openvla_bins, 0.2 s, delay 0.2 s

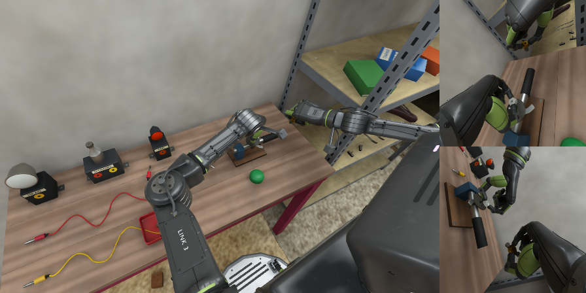R 276 -106 848, -18 1 98, -87 -47 -15, 8, tips 17 28 106, 18 59 108, 6 44 67, -10 41 59, -22 40 54. L 138 -36 845, 1 55 83, -39 77 -50, 6, tips 18 -32 106, 18 -61 108, 6 -45 62, -10 -43 56, -22 -42 51. Base. Camera 737, 2 -61 -79

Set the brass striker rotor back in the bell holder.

128 128 128 128 128 128 11 128 128 128 128 128 128 128 128 128 128 128 128 128 128 128 127 130 131 128 128 128 0 128 128 128 128 128 128 128 128 128 128 128 128 128 128 128 128 128 128
